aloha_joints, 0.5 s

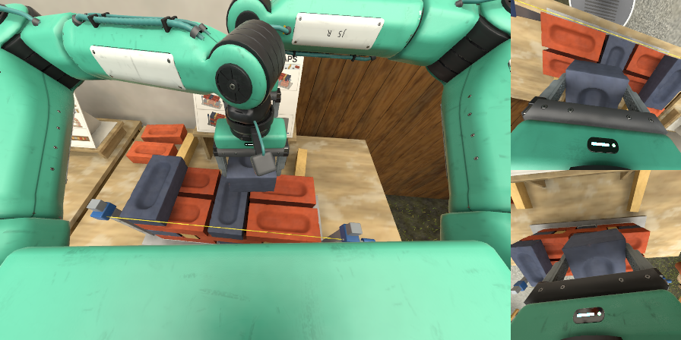R joints 106 20 -89 105 -74 92 86, 493 0 434, 0 0 -100, 0 -100 0, 102. L joints 103 18 -79 128 109 -94 111, 333 1 433, -1 0 -100, 0 100 0, 102. Torso joints 659. Base. Head -1 56. Camera 129 -4 738, 56 -1 -83, -1 -100 0
[1.806, 0.311, -1.382, 2.227, 1.909, -1.634, 1.944, 0.93, 1.851, 0.341, -1.554, 1.830, -1.291, 1.606, 1.499, 0.93, 0.659, 0.000, 0.000, 0.000, -0.014, 0.976]

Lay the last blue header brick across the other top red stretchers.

[1.811, 0.315, -1.379, 2.225, 1.912, -1.640, 1.939, 0.84, 1.855, 0.334, -1.554, 1.822, -1.289, 1.611, 1.499, 0.84, 0.660, -0.049, -0.042, -0.199, -0.014, 0.975]
